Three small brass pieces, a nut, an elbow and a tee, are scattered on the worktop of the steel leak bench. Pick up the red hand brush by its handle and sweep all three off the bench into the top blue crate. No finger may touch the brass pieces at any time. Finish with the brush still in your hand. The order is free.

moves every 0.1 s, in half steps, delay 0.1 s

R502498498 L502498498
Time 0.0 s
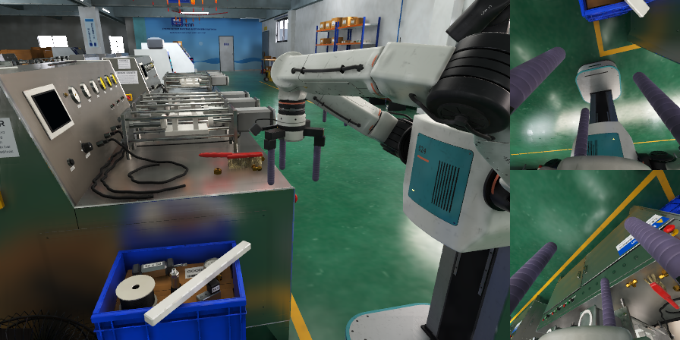C520 R594579619500600500520500402116e542524537 L520577445500600500480500598116e576512363

R502496498 L502496498
R502490498e498494500 L502490498e498494502
R502480498e498484500 L502482498e498484502
R502472498e498478500 L504474498e498476502
R502466498e498472500 L504466498e498470502
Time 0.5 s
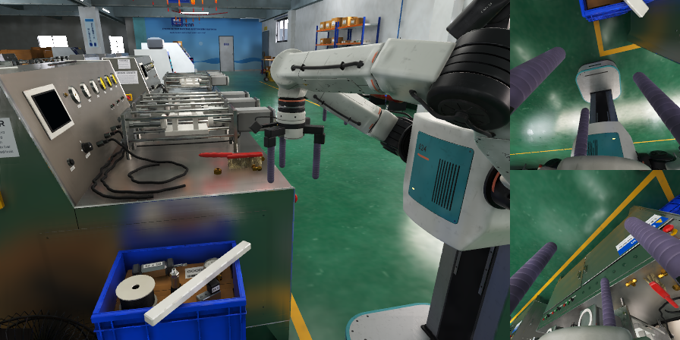C520 R594576619500600500520500402116e542521537 L520575445500600500480500598116e576508363

R502460500e498464500 L502458498e498464504
R502452500e500458498 L502452498e498460504
R504448498e500456498 L502450500e500458504
R502450498e500458498 L502452500e500458504
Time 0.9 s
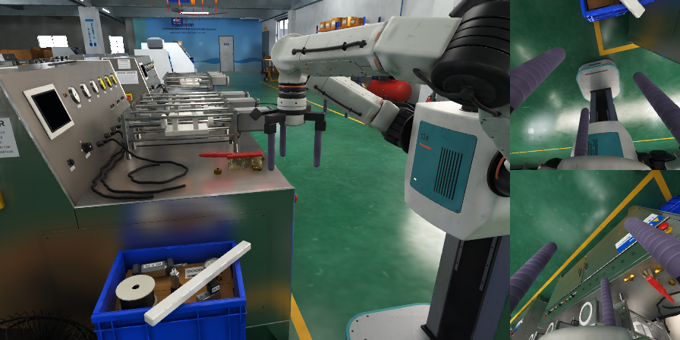C520 R594567619500600500520500402116e542511537 L520565445500600500480500598116e576499364

R502458498e498462500 L502458498e498460504
R502458498e498462500 L502458498e498460502
R502456498e498462500 L502456498e498460502
R502454498e498462500 L504456498e498460502
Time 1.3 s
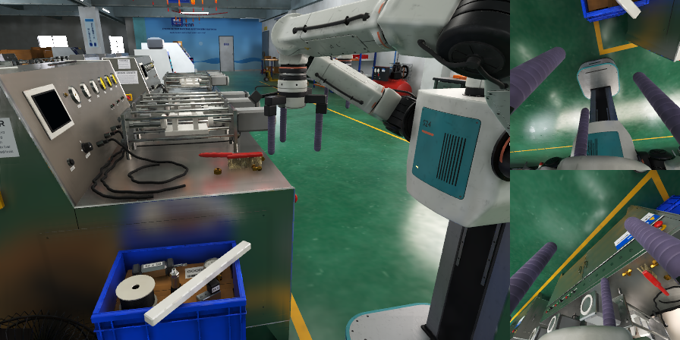C520 R594557619500600500520500402116e542502537 L520556445500600500480500598116e576489364

R504454498e498460500 L502456498e498460502
R504458498e498462500 L502458498e496460502
R502458498e498462500 L502458498e498460502
R502460498e498462498 L502460498e498462502
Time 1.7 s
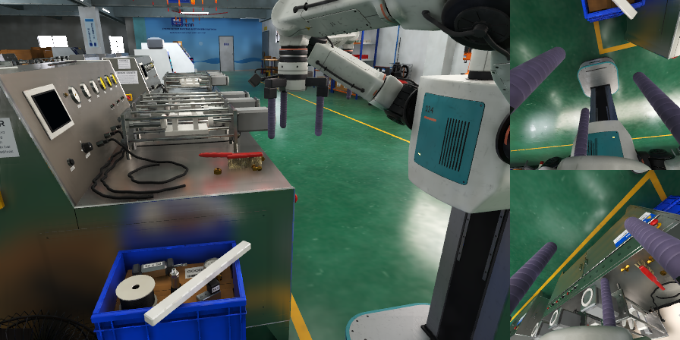C520 R594549619500600500520500402116e542495537 L520547445500600500480500598116e576482364

R502456498e498462498 L502456498e498462504
R502456498e498462500 L504458498e498462504
R502458500e498464500 L504460498e498462502
R502462498e498464500 L502462498e496462502
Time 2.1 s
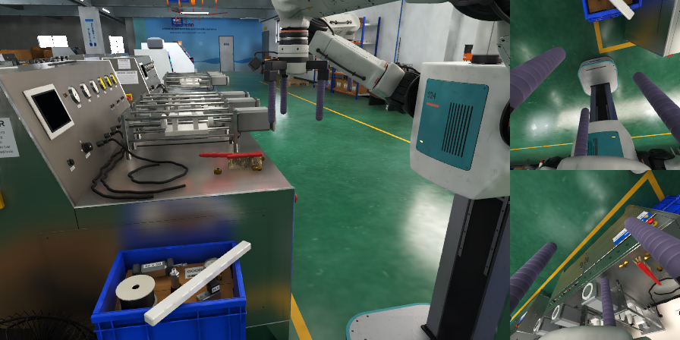C520 R594539619500600500520500402116e542483537 L520537445500600500480500598116e576471364

R502458498e498462500 L502458498e496460504
R502454498e498460500 L502456498e498460504
R504454498e498462500 L504454498e498460504
R504456498e498462500 L504456498e498460504
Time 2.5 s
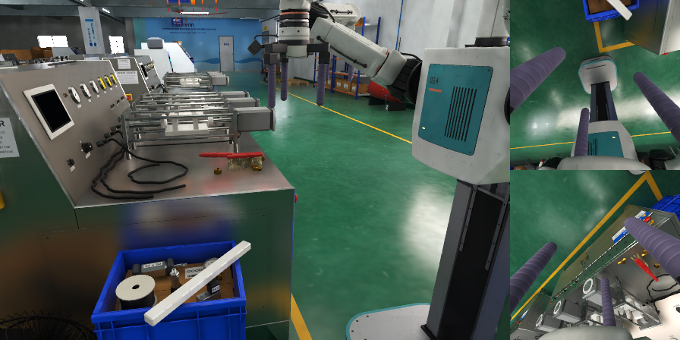C520 R594530619500600500520500402116e542474537 L520528445500600500480500598116e576462364

R504458498e498462498 L502456498e498460504
R502458498e498462498 L502458498e498462504
R502460498e498464498 L502462498e496464504
R502458498e498464500 L502460498e496462504
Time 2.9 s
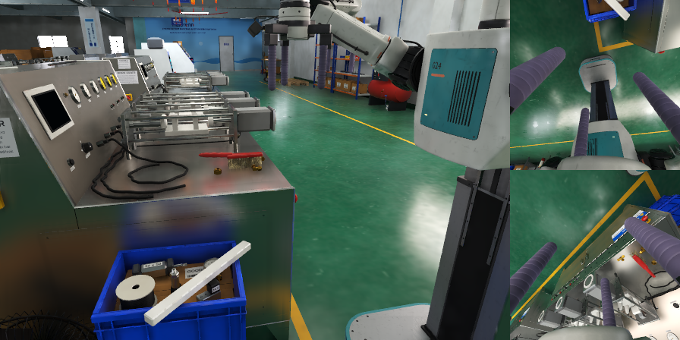C520 R594521619500600500520500402116e542465537 L520519445500600500480500598116e576453364

R502458498e496464500 L504460498e496462502
R504456498e498462500 L504456498e498460502
R504458498e498462500 L504456498e498460504
R502458498e498462500 L502458498e498460504
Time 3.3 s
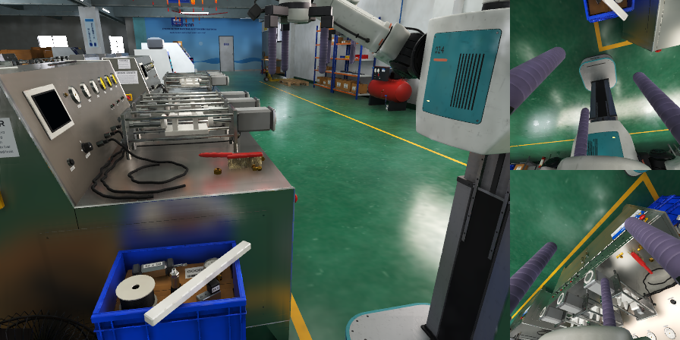C520 R594512619500600500520500402116e542456537 L520510445500600500480500598116e576444364

R502464498e496466500 L502464498e496464502
R502472498e494472500 L502472498e494468502
R502480498e496482500 L504480498e494478502
R504486498 L504488498e496490502
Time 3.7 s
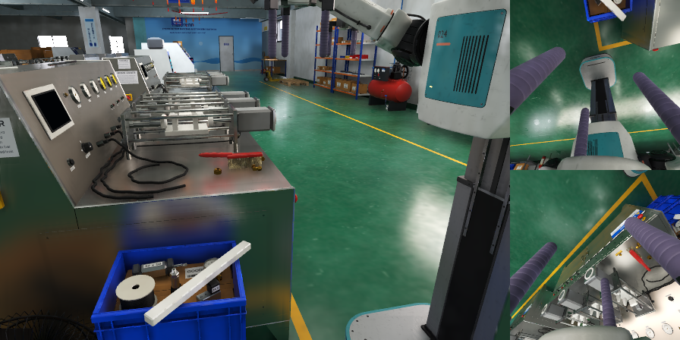C520 R594505619500600500520500402116e542449537 L520503445500600500480500598116e576437363

R504494498
hold
hold
hold
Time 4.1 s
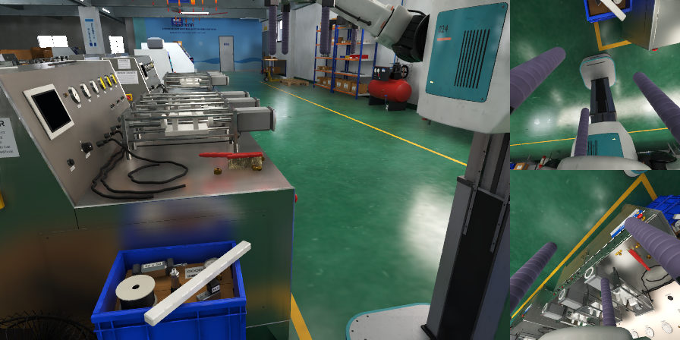C520 R594504619500600500520500402116e542449537 L520502445500600500480500598116e576436363

R502496498
R498496502
R492498507502500498500
R483500515502498496500
R473502522504498496500e492514496
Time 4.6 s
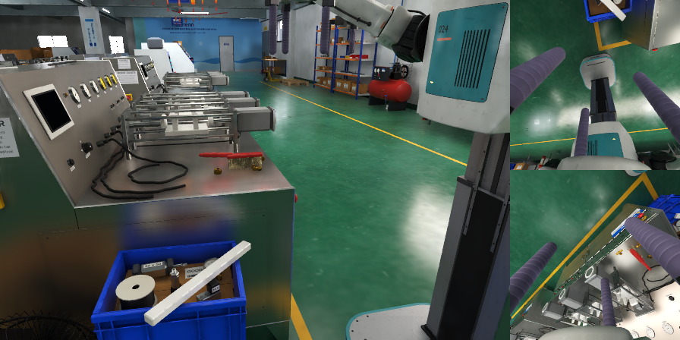C520 R592504621502600501521500402116e541451537 L520502445500600500480500598116e576436363

R462506528504498494500e490514493
R452508533504498494500e488520495
R441510538506498492500e486526495
R431516540508498493500e483532491
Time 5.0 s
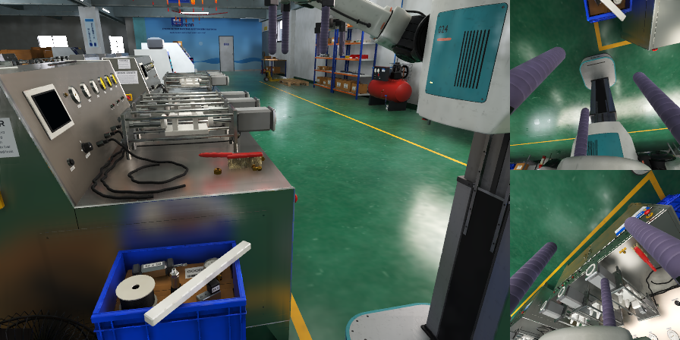C520 R581507629507600504522503402116e539454537 L520502445500600500480500598116e576437363

R419522541508496495500e482534493
R405530540508496497500e482536493
R395538538510496497500e482538493
R386546531510494499500e481544491
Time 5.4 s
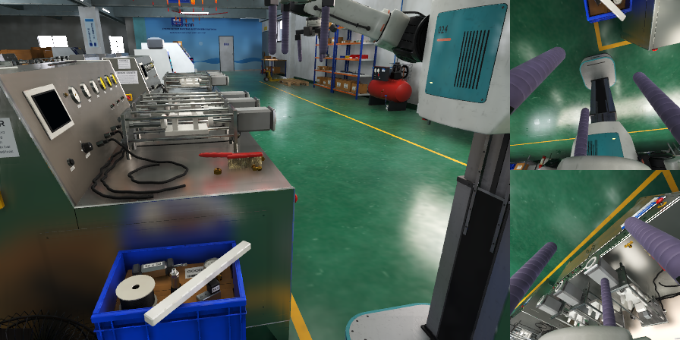C520 R563513637511599509524506403116e536460536 L520502445500600500480500598116e576437363

R376554522508494500500e482546493
R371562514508496500500e484544495
R365570506506496504500e485550491
R362578493506496506500e484552493
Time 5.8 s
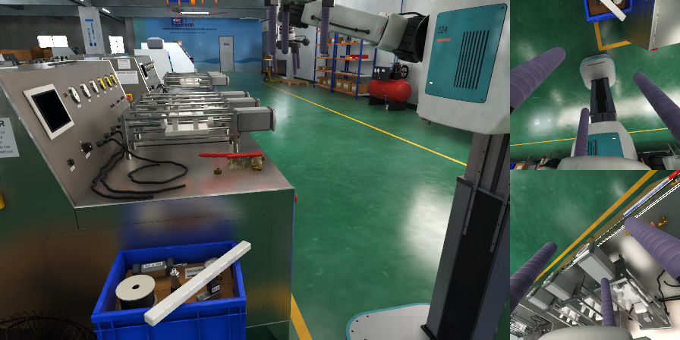C520 R535526642512598515528511405116e533469534 L520502445500600500480500598116e576437363

R363586481503496508500e486552493
R364590469501496510500e491548491
R370592458499498512500e490550495
R375594446497500514500e490550497
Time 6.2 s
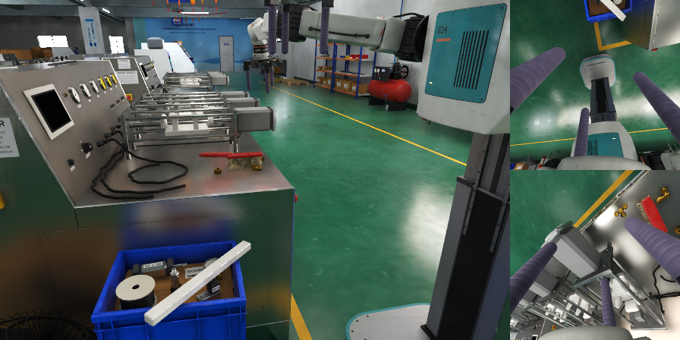C520 R501549636506599516529514405116e530482532 L520502445500600500480500598116e576437363

R384594439495500514500e494546494
R392590431493502514500e496544496
R402586426491502513500e496546500
R413578424489502513500e500540500
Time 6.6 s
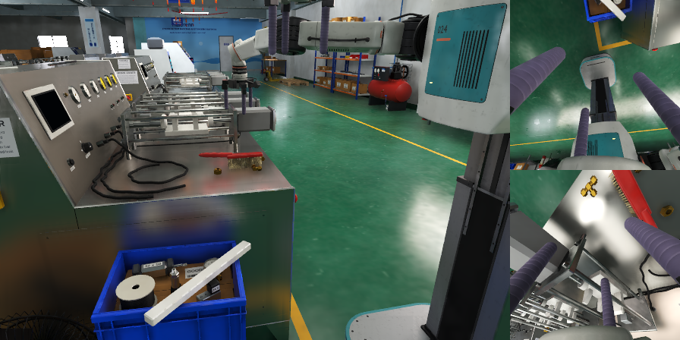C520 R476570621497599510527511404116e528492531 L520502445500600500480500598116e576436363

R425572425489504511500e500542504
R434562428489504511500e502536498
R446554433489504509500e504532498
R456544441492504507500e504528502
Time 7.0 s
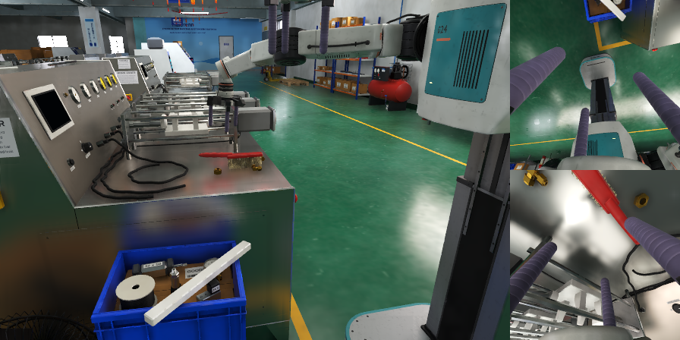C520 R461585606491600503523505403116e528499530 L520502445500600500480500598116e576436363

R465536450492504507500e504524504
R475528458494504506500e504520502
R484518469494502504500
R489508479
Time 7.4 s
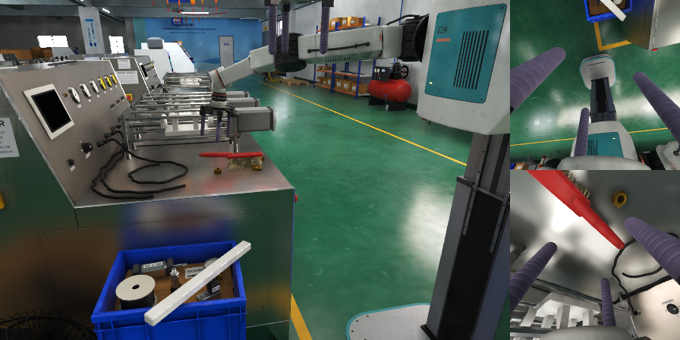C520 R454592597487599498521500402116e529502530 L520502445500600500480500598116e576436363

R499502492
R502498496500502502500
hold
hold
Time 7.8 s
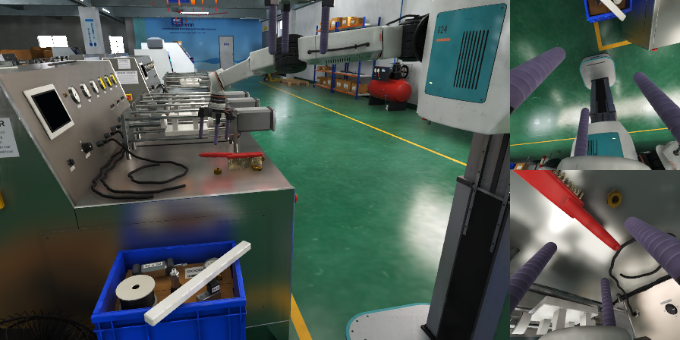C520 R453593596487599497520500402116e529503529 L520502445500600500480500598116e576436363

hold
hold
R504494496
R506492496
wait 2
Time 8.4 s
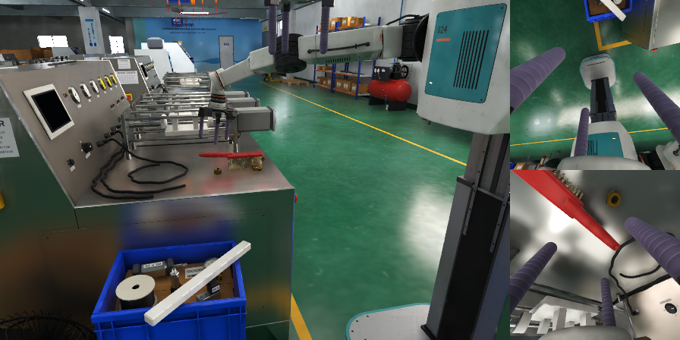C520 R454592596486599497520500402116e528502529 L520502445500600500480500598116e576436363

hold
R499536486500498500460
R496574476500498500460
R493584480500500500460
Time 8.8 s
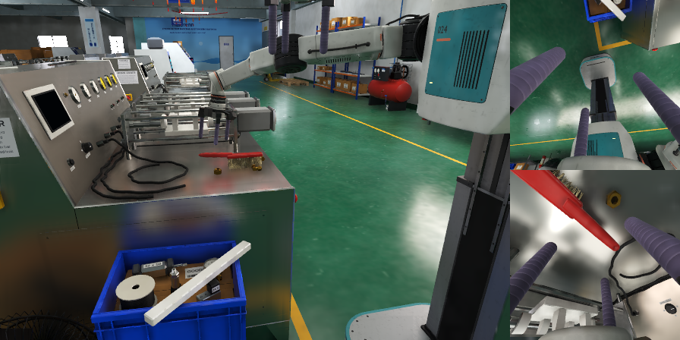C520 R453598594487599497521500402102e529507530 L520502445500600500480500598116e576436363

R493572490500502502476
R498552496
R500530496
R502510496 L504498496
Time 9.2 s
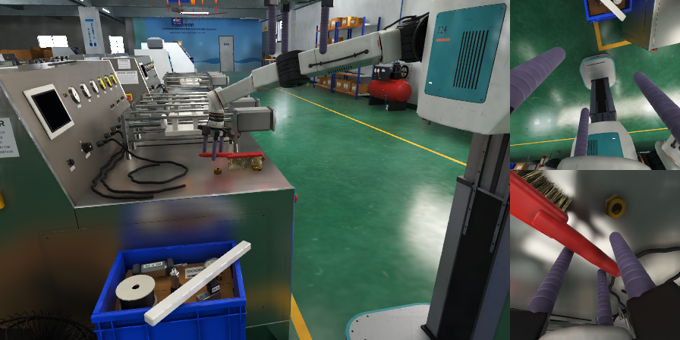C520 R451613592487599497520500402065e533517536 L520502445500600500480500598116e576436363

hold
hold
R504496498500500500460
R504496498500500500460
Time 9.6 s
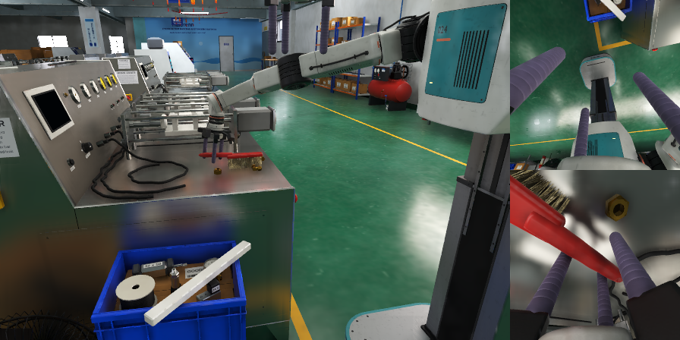C520 R451614592486599497520500402065e533517536 L520502445500600500480500598116e576436363

R504496498500500500460
R504494498500500500460
R504494498502500500490
R506494496502500500490
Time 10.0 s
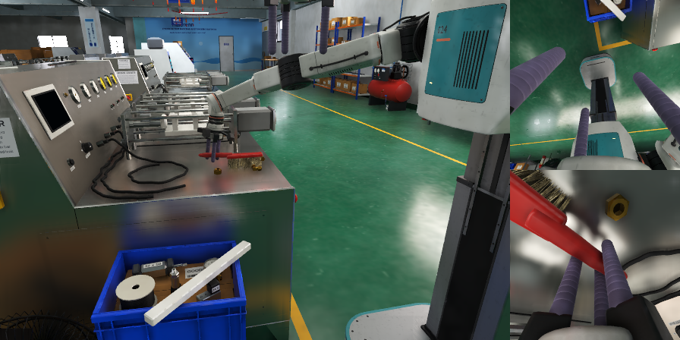C520 R451614592487599497520500402034e533517536 L520502445500600500480500598116e576436363

R504494496500500500490
hold
R506496498
hold
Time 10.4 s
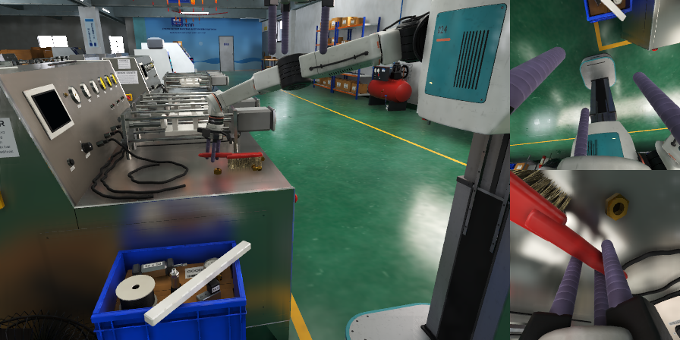C520 R451614592487599497520500402034e533517536 L520502445500600500480500598116e576436363

hold
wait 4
R506494496
hold
hold
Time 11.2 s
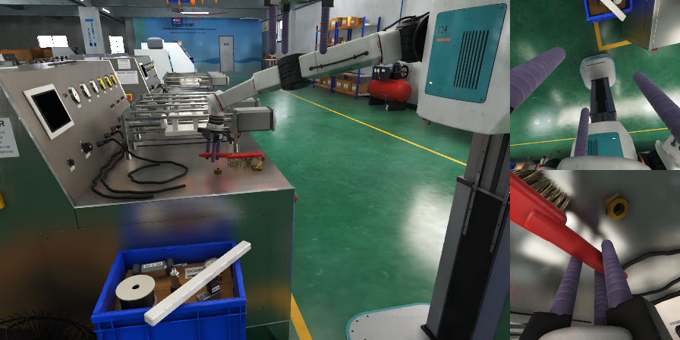C520 R451614592486599497520500402034e533517536 L520502445500600500480500598116e576436363

hold
R509462491500492500500
R515436479500484500500
R529444460500472498500
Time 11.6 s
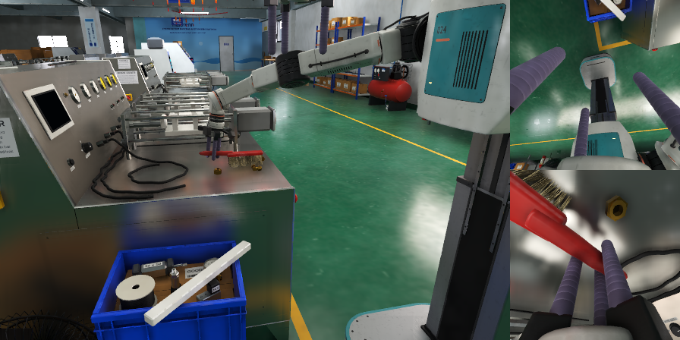C520 R452608590485599496526500403034e530511529 L520502445500600500480500598116e576436363

R541468448502458498500e482450439
R546484443502450498500e487436451
R556490439500446496500e492422469
R572494436500438496500e497412480 Le496502504
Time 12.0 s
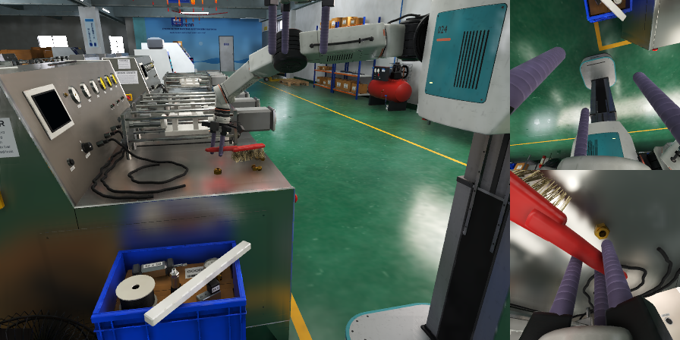C520 R462605578487599492558501419034e526495516 L520502445500600500480500598116e576436363

R582494437500434496500e501420478
R590494443500434496500
R597492452500434496500
R603494460500434498500
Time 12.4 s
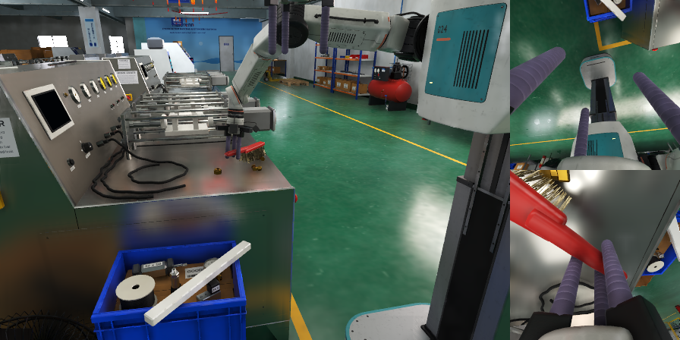C520 R481604566493599487590501457034e528478512 L520502445500600500480500598116e576436363

R606496471502434498500
R609496483502434498500
R615494493500432498500e516450529
R618494503500428498500e519450543
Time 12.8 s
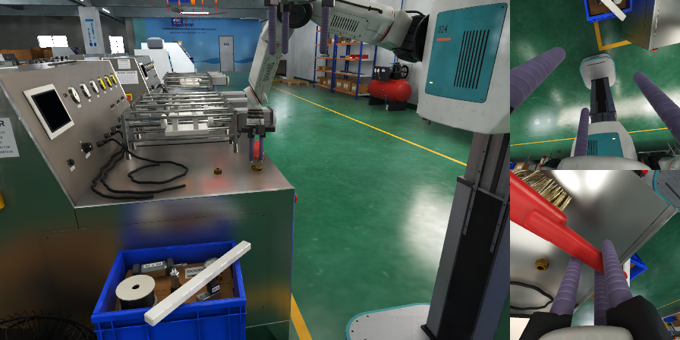C520 R501604562499599486600501501034e530468513 L520502445500600500480500598116e576436363

R621496518502426498500e521456551
R621496528502426498500
R608496535502430498500e517478547
R588496538502440498500
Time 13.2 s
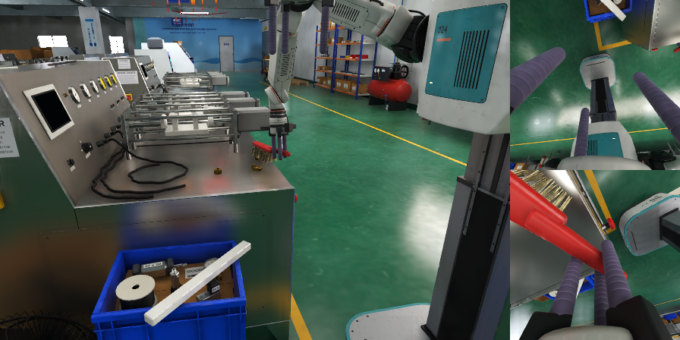C520 R529604568508599487580501560034e536455529 L520502445500600500480500598116e576436363

R555496525504462498500
R521496509
hold
hold
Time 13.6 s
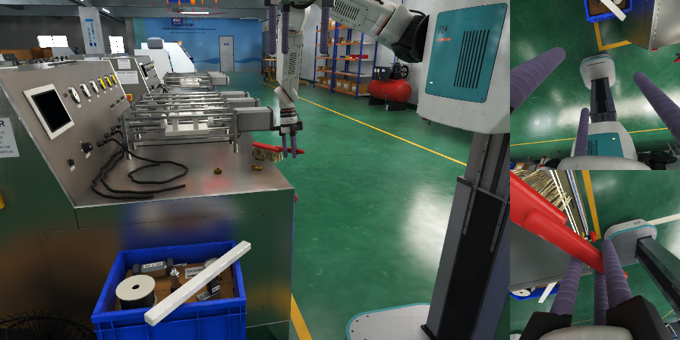C520 R536604571511599490569500572034e538454532 L520502445500600500480500598116e576436363

R500496498502500502500
hold
R502502498
R504518496502498502500
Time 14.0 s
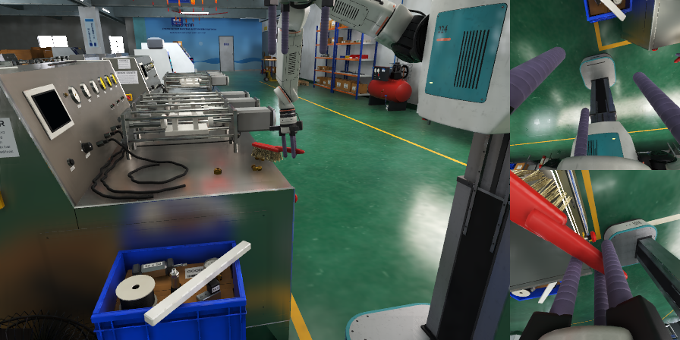C520 R536605571511599490569500572034e538454532 L520502445500600500480500598116e576436363

R499532492
R477536483
R450530471
R428514461
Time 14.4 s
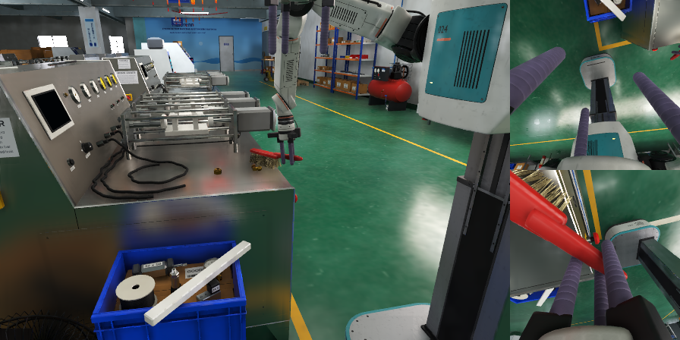C520 R531613568511599490568500573034e534462530 L520502445500600500480500598116e576436363

R417500455
R413494452e484526443
R415494455502500504500
R415494457502502504500
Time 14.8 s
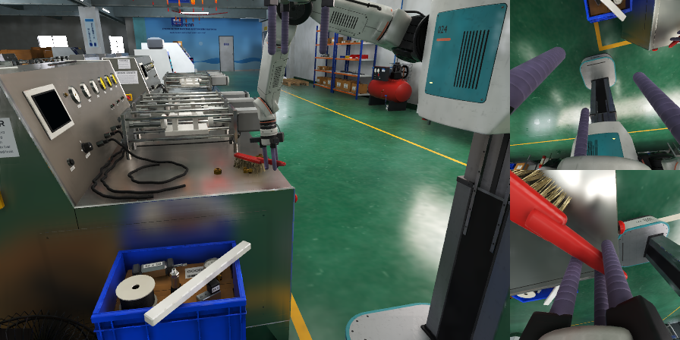C520 R511613558511599491569499573034e530467517 L520502445500600500480500598116e576436363

R415496457
R417496457502496502500
R428496465500484504500
R451494485498464506500
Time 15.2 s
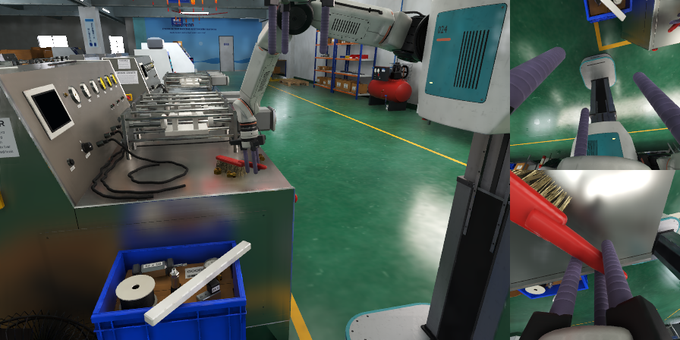C520 R493613549511599491565500576034e528474507 L520502445500600500480500598116e576436364

R473494510498448506500e495518512
R492494534498440506500e495518524
R505494544498438504500
R505494546498440504500e496514530
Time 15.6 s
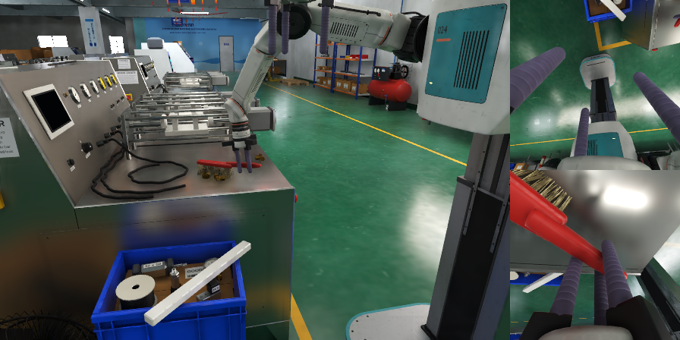C520 R490613555513599492526504596034e528476513 L520502445500600500480500598116e576436364

R499494544498448502500e495524516
R498496528500470502500e496522504
hold
hold
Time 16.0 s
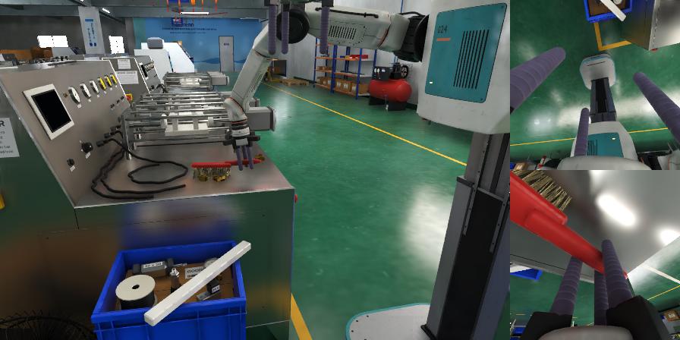C520 R490613561514599494501505600034e527478514 L520503445500600500480500598116e576436363

hold
hold
hold
R498496500500498502500
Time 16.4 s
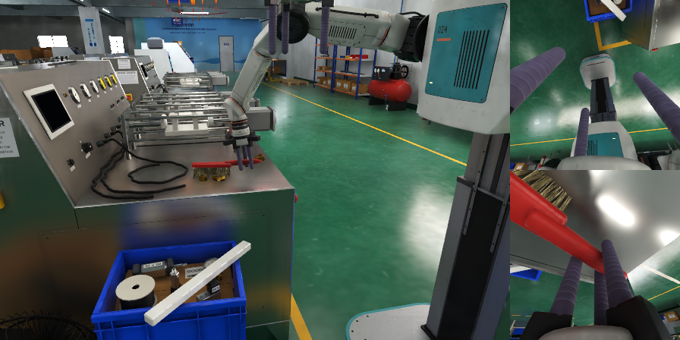C520 R490613561514599495501505600034e527478514 L520502445500600500480500598116e576436363

hold
R500496498
hold
hold
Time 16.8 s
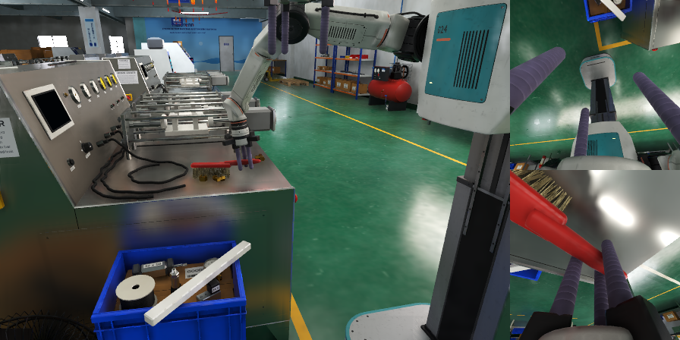C520 R489613561514599495501505600034e527479514 L520502445500600500480500598116e576436363

R508496470500526502500e496514464
R510496440500554502500e498512436
R491496419500566502500e500514434
R465494414498566502500e501518444
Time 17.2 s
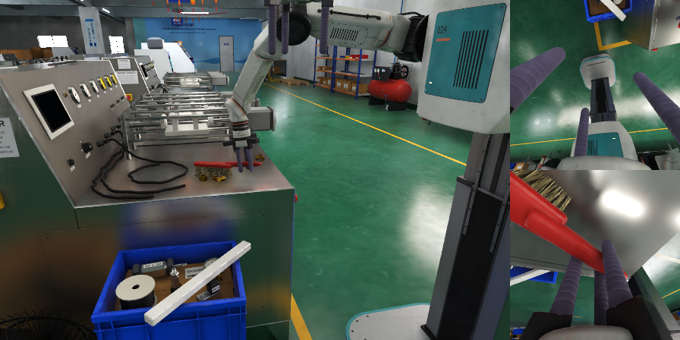C520 R489613550511599490534505594034e527480503 L520502445500600500480500598116e576436363

R450496431496538504500e500522466
R452496461496500506500e498516496
R493496514496462506500e494504534
R534494558496436504500e497488554
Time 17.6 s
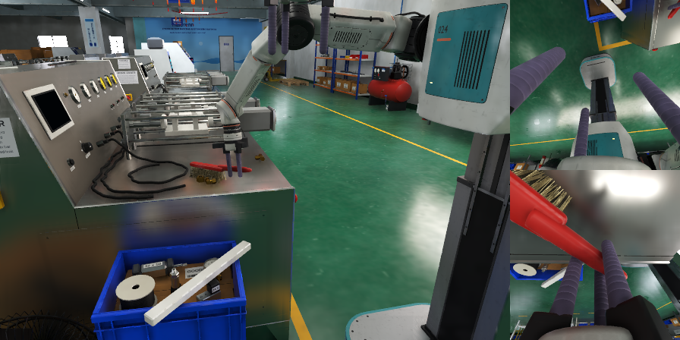C520 R481613542510599487538509592034e527482501 L520503445500600500480500598116e576436364

R548494573498436504500e497490556
R538494563500448502500e499494546
R520494533502472502500
hold
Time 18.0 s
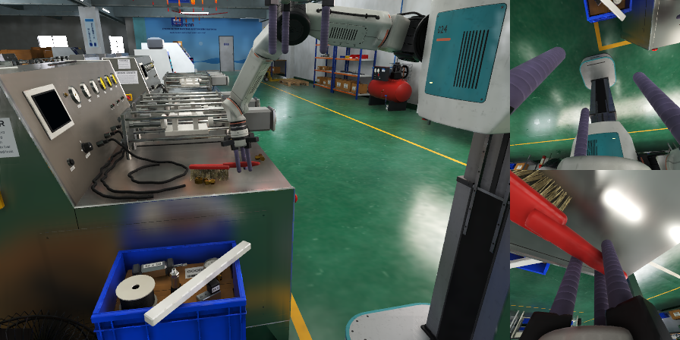C520 R489613555514598489501511599034e527479511 L520502445500600500480500598116e576436363

hold
hold
hold
R503496516500482502500e496520498
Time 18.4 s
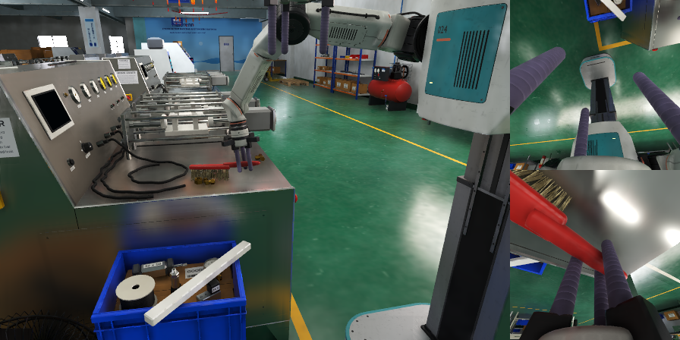C520 R489613555514598490501510599034e527479511 L520502445500600500480500598116e576436363

R501496514496470502500e496524502
R498496434482478501500e496508496
R494496341468490498500e500494474
R493494293466496498500e501492452
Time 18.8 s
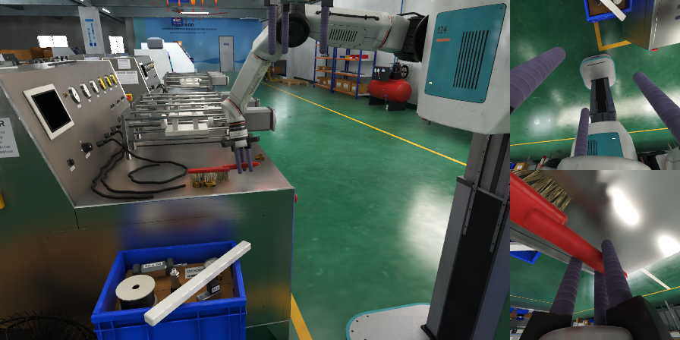C520 R488613541517596479485524596034e527480508 L520502446500600500480500598116e576436363

R496488299470498496500e503492452
R504462376480496497500
R512440471492502501500
R536450540502512502500
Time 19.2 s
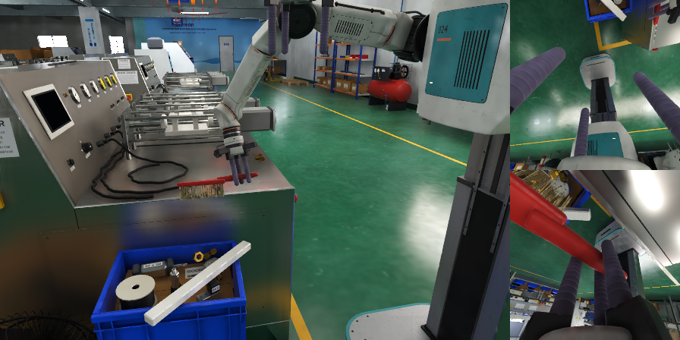C520 R488607514519592466485537592034e529472500 L520503444500600500480500598116e576436363

R558472570508520502500
R567488578512524503500
R567494576514522501500
R565498576516522499500
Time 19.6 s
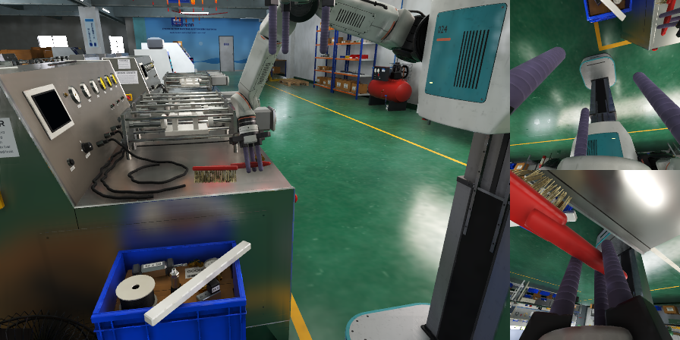C520 R500603528514594470499531595034e531465502 L520502446500600500480500598116e576436364

R563498576518522499500
R563498576518522499500
R561498578520522499500
R559498578520522497500
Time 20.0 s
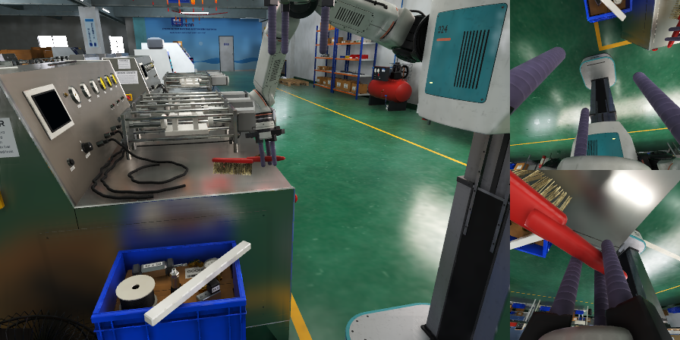C520 R514604545511597480516518597034e532462505 L520502445500600500480500598116e576436363

R557498576520522497500
R555500578520522497500
R553498577516522495500
R553496581510522497500
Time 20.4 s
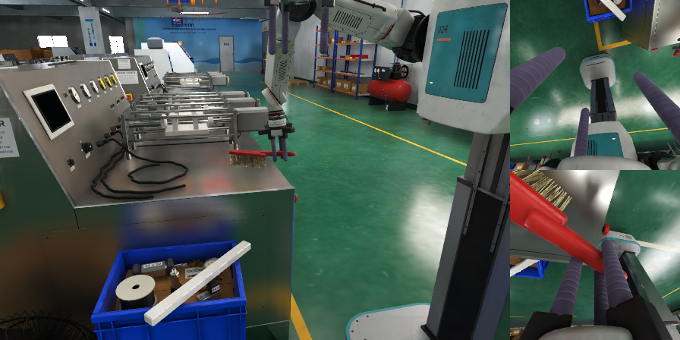C520 R527604565513599493535502594034e531465508 L520502445500600500480500598116e576436364

R553496583504522500500
R553496585502524502500
R551496587502524502500
R549496587502522502500
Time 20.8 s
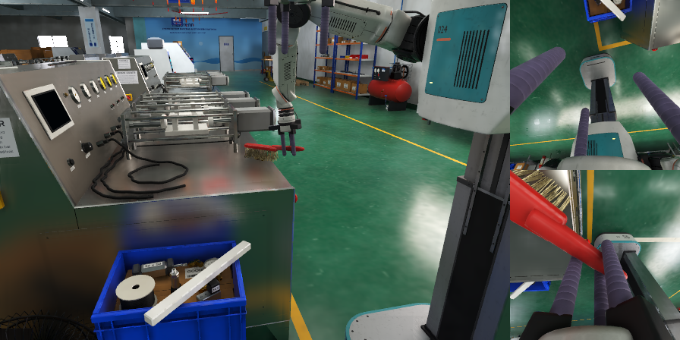C520 R538604584512599492552501586034e531468524 L520502445500600500480500598116e576436363

R549498585502522502500
R547502585504522502500
R539510577504520502500
R516532537502512502500
